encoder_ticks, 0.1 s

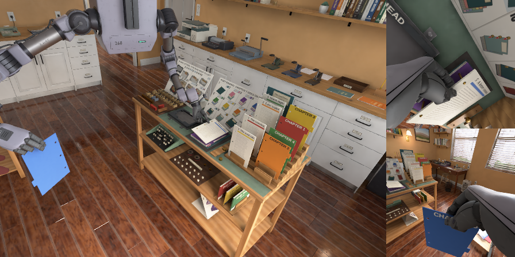R joints 5 65 81 117 -77 -41, 420 -480 307, -19 49 -85, 81 56 15, 0, tips 15 42 124, 21 53 125, 5 53 124, -12 43 56, -28 40 51. L joints -42 18 98 -10 -23 -148, 255 430 58, 94 17 -28, 29 -1 96, 0, tips 15 -42 124, 21 -53 125, 5 -53 125, -12 -43 55, -28 -40 51. Torso joints 628. Base. Camera 1236 -388 867, -67 48 -56, 53 84 8
2103,2787,2968,3378,1170,1585,0,15,42,124,21,53,125,5,53,124,-12,43,56,-28,40,51,1573,2256,3167,1939,1789,366,0,15,-42,124,21,-53,125,5,-53,125,-12,-43,55,-28,-40,51,628,0,0,2048

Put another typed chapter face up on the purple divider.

2103,2787,2968,3378,1170,1585,0,19,66,113,20,39,119,5,43,119,-12,43,56,-27,39,52,1586,2266,3197,2030,1698,289,0,21,-76,105,20,-35,116,5,-34,114,-12,-43,55,-28,-40,51,628,0,0,2048
